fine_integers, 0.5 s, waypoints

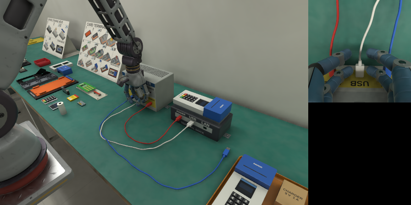R 770 53 52, 1 0 -100, -5 100 0, 24, tips 19 -21 146, 18 20 146, -18 20 146, -18 -20 147. Base. Camera 300 -528 525, 59 59 -55, 68 -73 -6
76957,5312,5159,-818,31344,-17,2447,1855,-2091,14648,1842,1957,14635,-1842,2016,14650,-1842,-2033,14652,0,0,0

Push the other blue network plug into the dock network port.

76576,4975,6939,-817,31343,-19,3361,1855,-2481,14654,1842,2541,14657,-1842,2530,14666,-1842,-2468,14668,0,0,2
